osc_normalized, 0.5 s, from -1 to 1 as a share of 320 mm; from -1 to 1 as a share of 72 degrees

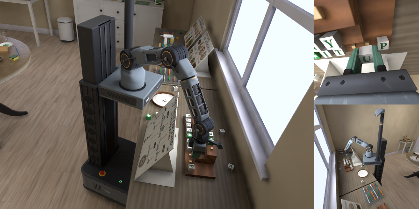R 529 -220 92, -1 1 -100, 32 -95 -1, 27. Base. Camera 568 -1042 959, -25 76 -60, 92 38 10

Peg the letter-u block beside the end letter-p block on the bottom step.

[-0.028, -0.007, -0.046, 0.000, 0.000, 0.000, 0.59, 0.000, 0.000, 0.000]
